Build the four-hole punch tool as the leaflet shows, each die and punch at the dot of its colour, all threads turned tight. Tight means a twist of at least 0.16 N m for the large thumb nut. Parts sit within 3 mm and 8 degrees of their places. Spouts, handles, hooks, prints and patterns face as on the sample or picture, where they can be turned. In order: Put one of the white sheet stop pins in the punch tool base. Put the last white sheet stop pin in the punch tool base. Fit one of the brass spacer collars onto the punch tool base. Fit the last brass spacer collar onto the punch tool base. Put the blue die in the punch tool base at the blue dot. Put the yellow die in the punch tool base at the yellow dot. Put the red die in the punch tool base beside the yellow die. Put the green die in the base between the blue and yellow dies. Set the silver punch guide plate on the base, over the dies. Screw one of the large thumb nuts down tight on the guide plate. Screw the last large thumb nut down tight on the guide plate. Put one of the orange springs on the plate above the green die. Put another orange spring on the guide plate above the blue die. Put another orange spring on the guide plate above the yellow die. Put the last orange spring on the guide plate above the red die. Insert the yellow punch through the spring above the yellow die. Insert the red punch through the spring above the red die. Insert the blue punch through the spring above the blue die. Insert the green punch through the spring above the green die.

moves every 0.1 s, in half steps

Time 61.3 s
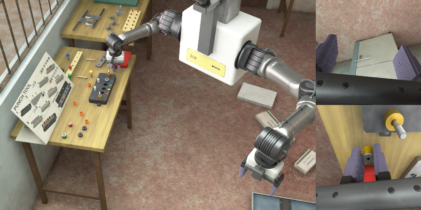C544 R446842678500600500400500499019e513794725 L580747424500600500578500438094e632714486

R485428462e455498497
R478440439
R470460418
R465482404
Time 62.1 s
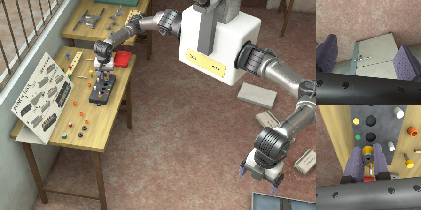C544 R434833646500600501400500499019e477793715 L580747424500600500578500438094e632714486

R488544459e474516470
R497538483
R499522497
R499508502
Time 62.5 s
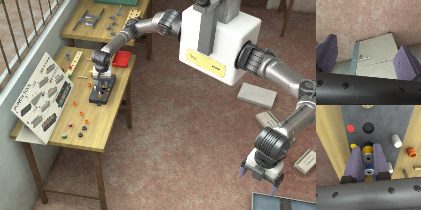C544 R432840640500600500400500499019e473795711 L580747424500600500578500438094e632714486

hold
R500500500
hold
R502506501
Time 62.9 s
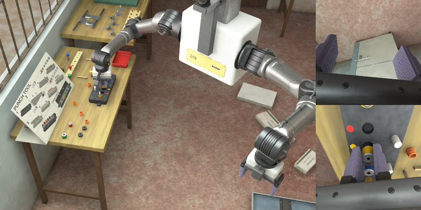C544 R432841640500600500400500499019e474796711 L580747424500600500578500438094e632714486

R502512501
R502512501
R500508500
R498508499
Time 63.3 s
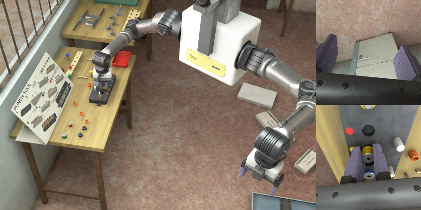C544 R433843640500600500400500499018e474796711 L580747424500600500578500438094e632714486

R498508499
R500512500
R502518501
R500514500
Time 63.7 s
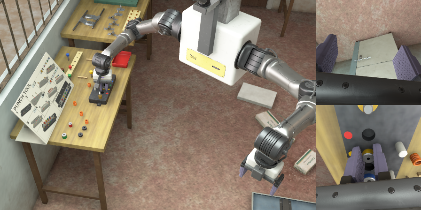C544 R433846640500600500400500499019e475797710 L580747424500600500578500438094e632714486

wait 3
R502502501
R502502501500500500510
R500500500500500500509
hold
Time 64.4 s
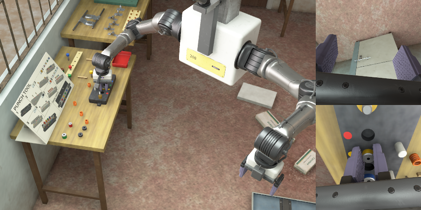C544 R432846640500600500400500499018e475797710 L580747424500600500578500438094e632714486

hold
hold
R500500500
R500498500
R502480501
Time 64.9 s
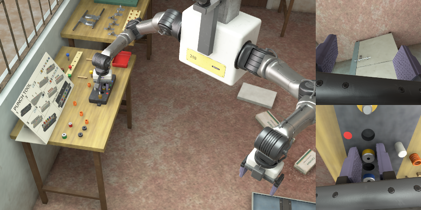C544 R433845640500600500400500499027e475797710 L580747424500600500578500438094e632714486

R501462498
R494452493
R489450482500502500504
R475456453500504500500
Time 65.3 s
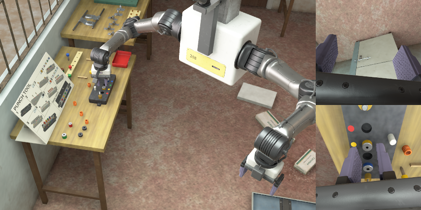C544 R431836639500600500400500500027e471794710 L580747424500600500578500438094e632714486

R461466427500506500500e430502437
R450478408500506500500e416492424
R446488402500506500500e413476422
R445498404500508500500e425486415
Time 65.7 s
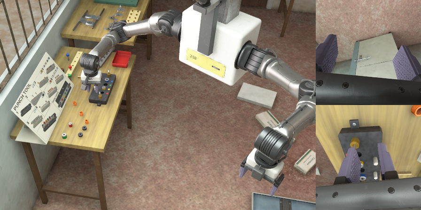C544 R420831618500600501400500505031e454792695 L580747424500600500578500438094e632714486

R444504406498510499500e450516402
R448510403498508499500e468536393
R448512399500506500500e476538385
R448518399500506500500e481532383
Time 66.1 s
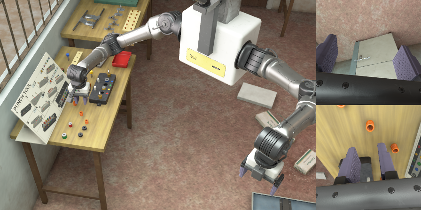C544 R408833597501600501401501511031e445797672 L580747424500600500578500438094e632714486

R448522403499508502500e487522386
R453528410499508502500e492516393
R460532420499506502500
R472534445
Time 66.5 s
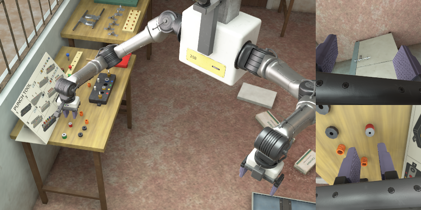C544 R398839579500600501401500516031e442800649 L580747424500600500578500438094e632714486

R484530473
R494522493
R501510498
hold
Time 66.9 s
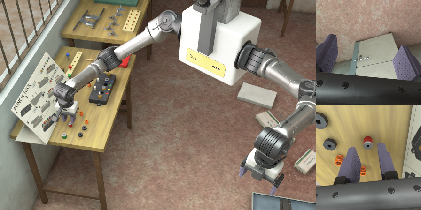C544 R397842577500600500401500516031e443800644 L580747424500600500578500438094e632714486

hold
R500516500500502500500
R500530500
R503538499
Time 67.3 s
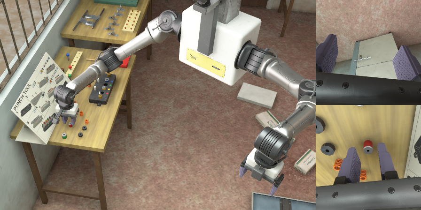C544 R397846577500600500401500517031e443801644 L580747424500600500578500438094e632714486

R501534498498500499500
R500520500
R500506500
hold
R500500500500500500468
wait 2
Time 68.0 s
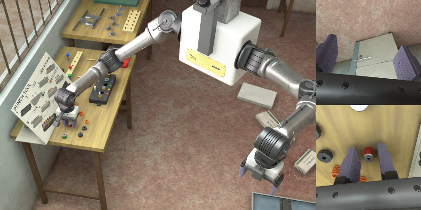C544 R397850577500600500401500517031e444802644 L580747424500600500578500438094e632714486

hold
hold
hold
hold
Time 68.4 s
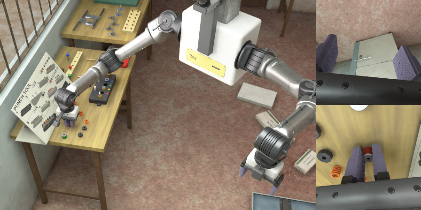C544 R397850577500600500401500517017e444802644 L580747424500600500578500438094e632714486

hold
R500498500
R500486500
R503472503
R510460520
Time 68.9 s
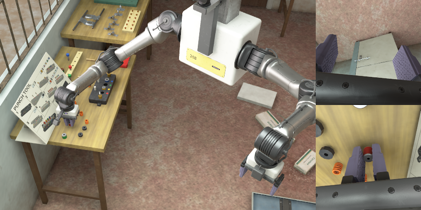C544 R398847577500600500401500517016e444802645 L580747424500600500578500438094e632714486

R522456539
R534454560e503498570
R543454573e508496587
R549458580e508486596
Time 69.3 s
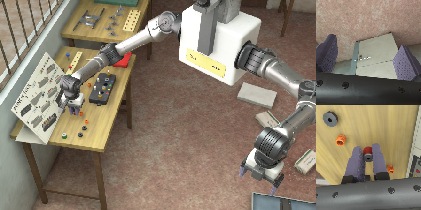C544 R403838586500600499401500517016e444801660 L580747424500600500578500438094e632714486

R551460585e504464605
R552466588e502444611
R552472588
R553480586e520450600
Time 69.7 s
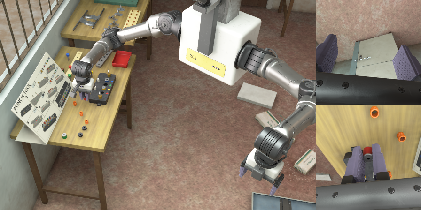C544 R415830607499600500401500517016e445791683 L580747424500600500578500438094e632714486

R553488586e529452595
R551500581e538466586
R546512576e554496574
R540530567e561516559
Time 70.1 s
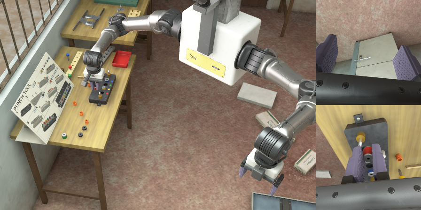C544 R426829624500600499401500517016e454785701 L580747424500600500578500438094e632714486

R531548552
R519552531
R507544514
R501530503
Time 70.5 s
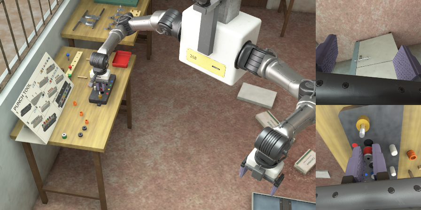C544 R431839632500600500401500517016e462788707 L580747424500600500578500438094e632714486

hold
hold
hold
hold
R500506500
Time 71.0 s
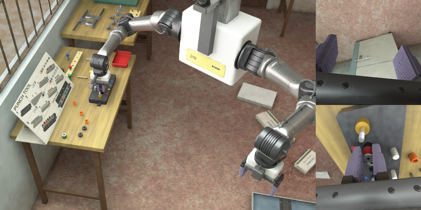C544 R431841632500600500401500517016e463789707 L580747424500600500578500438094e632714486

R499514502
R499514502
R500508500
R500506500
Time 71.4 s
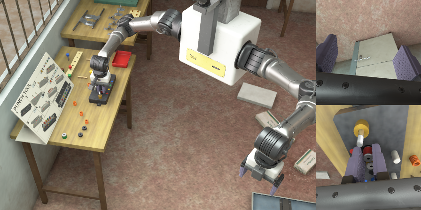C544 R431843632500600500401500517016e463789707 L580747424500600500578500438094e632714486

R500508500
R502514501
R502520501
R500514500
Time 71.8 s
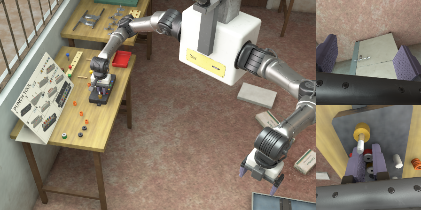C544 R431845632500600499401500517016e464791707 L580747424500600500578500438094e632714486

hold
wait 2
R502502501
R502502501502500501510
R502500501502500501509
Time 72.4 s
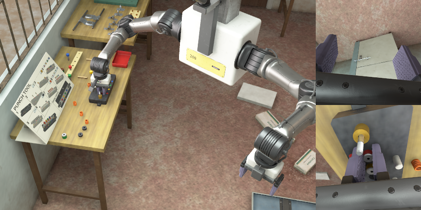C544 R431846632500600500401500517016e464791707 L580747424500600500578500438094e632714486

hold
hold
R500498500
R498482499
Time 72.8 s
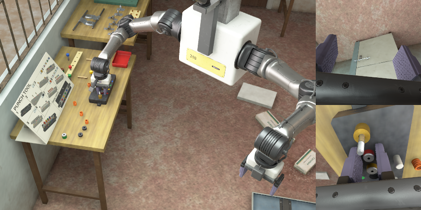C544 R431846632500600500401500517025e463790707 L580747424500600500578500438094e632714486

R500466500
R498452499
R497448497500500500512
R488452479
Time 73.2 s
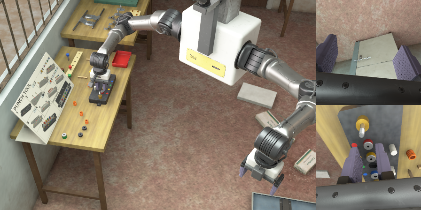C544 R431837632500600500401500517025e461786707 L580747424500600500578500438094e632714486

R478460457
R467472434e438480447
R460484424e441494433
R456490420e458528419
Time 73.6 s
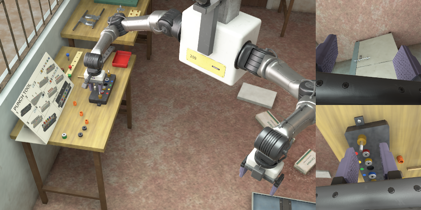C544 R424830619500600501401499517037e450784697 L580747424500600500578500438094e632714486

R456496414e471552405
R455500407
R453504406
R452506407
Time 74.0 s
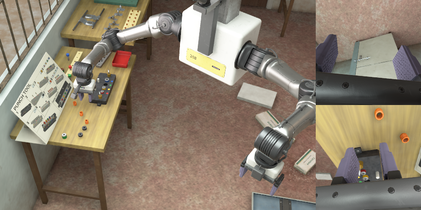C544 R414830600500600501401500517037e444794675 L580747424500600500578500438094e632714486

R452510407
R454512408
R452514407e492512393
R452518409e495506392
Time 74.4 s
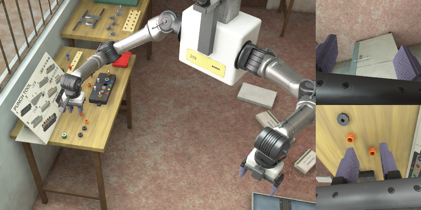C544 R404833580500600501401500517037e441798652 L580747424500600500578500438094e632714486

R453522410e497496393
R456524418e501488399
R461528427
R472532447
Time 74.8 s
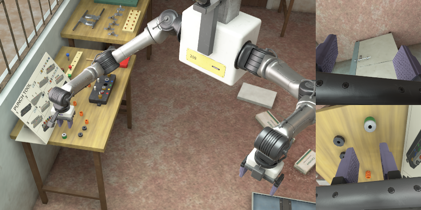C544 R395838562500600501401500517037e441795629 L580747424500600500578500438094e632714486

R485530471
R495522491
R498510499
hold
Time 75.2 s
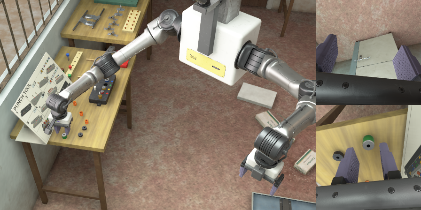C544 R393842558500600501401500517037e442794624 L580747424500600500578500438094e632714486

hold
R500516500
R501532503
R502538501499498497500
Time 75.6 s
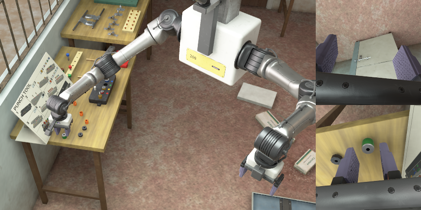C544 R393845558500600500401500517037e442795623 L580747424500600500578500438094e632714486

R500534500
R498520499500500500500
R500506500
hold
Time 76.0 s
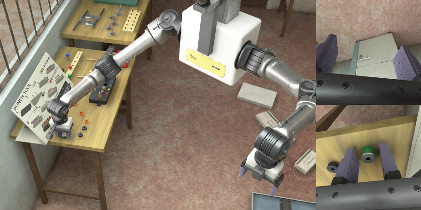C544 R393850558501600500401501516037e443796622 L580747424500600500578500438094e632714486

R500500500500500500463
R500500500
hold
hold
hold
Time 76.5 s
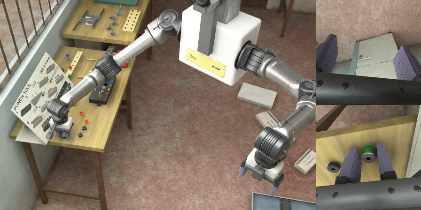C544 R393850558501600500401501516029e443796622 L580747424500600500578500438094e632714486

hold
hold
hold
R500498500
R500486500
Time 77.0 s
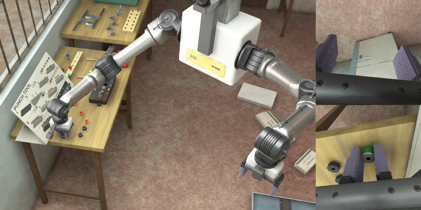C544 R393850558501600500401501516021e443796622 L580747424500600500578500438094e632714486

R502472505
R509464524
R519464549
R532468574500500500500e498520594
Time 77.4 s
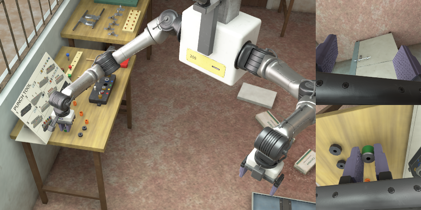C544 R396842565500600500401500516021e441797631 L580747424500600500578500438094e632714486

R540470589e502520609
R543472597
R543474597
R542476599
